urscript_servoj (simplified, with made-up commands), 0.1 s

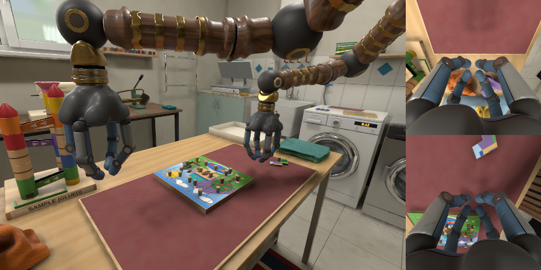R joints 73 60 -120 120 50 -83 -67, 452 -262 83, 0 0 -100, -58 81 0, 22, tips 0 -21 179, 21 0 179, 0 21 179, -21 0 179. L joints -50 63 93 97 -63 -91 -16, 657 246 181, 0 0 -100, -84 -54 0, 22, tips 0 20 179, 21 0 179, 0 -21 179, -21 0 179. Torso joints 480. Camera 261 460 388, 51 -80 -30, -84 -54 3
right: servoj([1.2676, 1.0517, -2.0989, 2.0972, 0.8681, -1.4442, -1.1739])
right: rq_move(227)
right: set_thumb([0.000, -0.021, 0.179])
right: set_index([0.021, 0.000, 0.179])
right: set_middle([0.000, 0.021, 0.179])
right: set_ring([-0.021, 0.000, 0.179])
left: servoj([-0.8653, 1.0916, 1.6282, 1.6897, -1.0944, -1.5853, -0.2722])
left: rq_move(227)
left: set_thumb([0.000, 0.020, 0.179])
left: set_index([0.021, 0.000, 0.179])
left: set_middle([0.000, -0.021, 0.179])
left: set_ring([-0.021, 0.000, 0.179])
set_torso([0.480])

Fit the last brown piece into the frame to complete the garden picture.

right: servoj([1.4230, 1.0201, -2.1053, 2.1197, 0.8353, -1.4848, -0.9383])
right: set_ring([-0.022, 0.000, 0.179])
left: set_thumb([0.000, 0.020, 0.178])
